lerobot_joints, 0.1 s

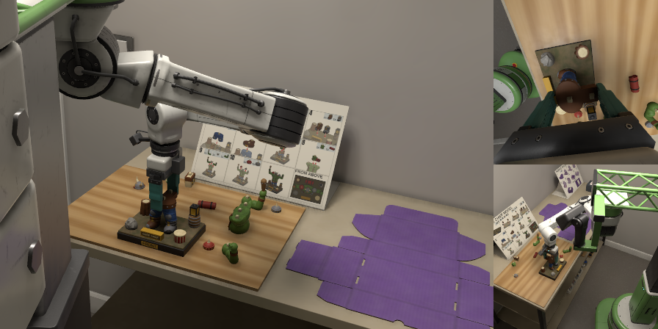R joints 82 73 -113 119 -116 79 -26, 627 -101 949, 0 0 -100, 94 -35 0, 76. Torso joints 571. Base. Camera -626 -253 1651, 90 -3 -43, 0 -100 7
{"j1.pos": 81.7, "j2.pos": 73.4, "j3.pos": -113.0, "j4.pos": 119.1, "j5.pos": -116.4, "j6.pos": 79.1, "j7.pos": -26.4, "grip.pos": 81, "t1.pos": 570.7, "forward.pos": 0.0, "left.pos": 0.0, "turn_left.pos": 0.0}

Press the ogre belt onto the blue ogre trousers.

{"j1.pos": 81.6, "j2.pos": 73.5, "j3.pos": -112.9, "j4.pos": 119.2, "j5.pos": -116.2, "j6.pos": 79.3, "j7.pos": -26.3, "grip.pos": 95, "t1.pos": 571.0, "forward.pos": 0.1, "left.pos": -0.2, "turn_left.pos": 0.0}
